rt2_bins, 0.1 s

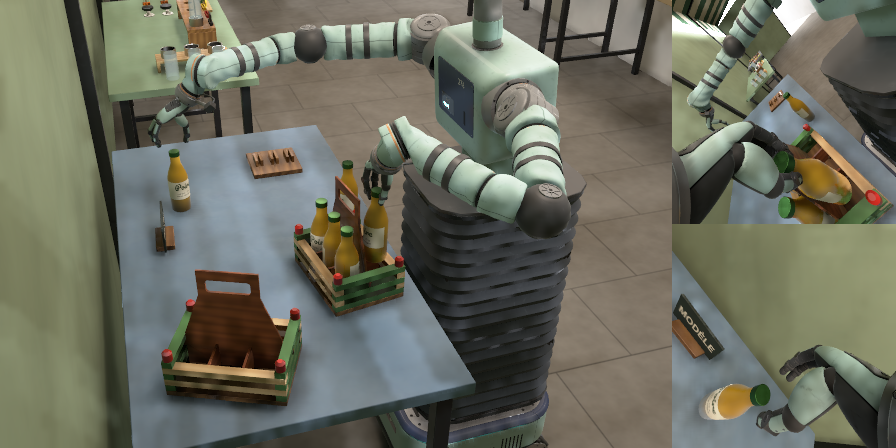R 718 -294 197, -1 -16 -99, 100 -2 -1, 54, tips 13 7 104, 18 73 105, 3 73 105. L 347 189 240, 1 -1 -100, -15 99 -1, 17, tips 13 -25 104, 18 -55 105, 3 -53 104. Base. Camera 802 1418 1019, -24 -81 -54, -96 29 -1

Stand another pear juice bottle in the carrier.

0 128 128 128 128 128 128 85 128 128 128 128 128 128 128 128 128 128 128 128 128 128 128 249 128 128 128 128 128 128 128 128 128 128 128 128
